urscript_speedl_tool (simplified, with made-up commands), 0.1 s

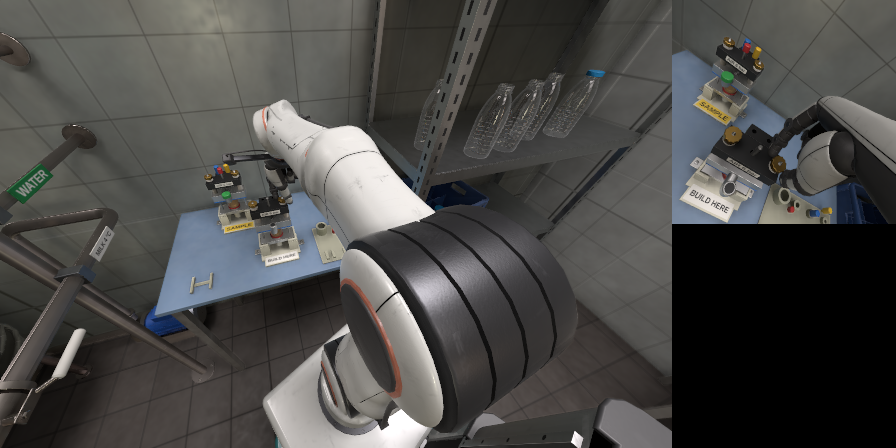R -169 431 561, 0 100 0, -30 0 95, 0, tips 3 50 176, 40 80 178, 9 63 99, -14 58 88, -31 58 79. Base. Camera 1461, 0 70 71, 100 0 0

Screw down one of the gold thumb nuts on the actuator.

speedl(in_tool([0.000, 0.000, 0.000, 0.00, 0.00, 0.00]), a=5)
rq_move(255)
set_thumb([0.029, 0.005, 0.002])
set_index([-0.011, -0.013, -0.003])
set_middle([0.000, 0.000, 0.000])
set_ring([0.000, 0.000, 0.000])
set_little([0.000, 0.000, 0.000])
set_base([0.000, 0.000, 0.00])
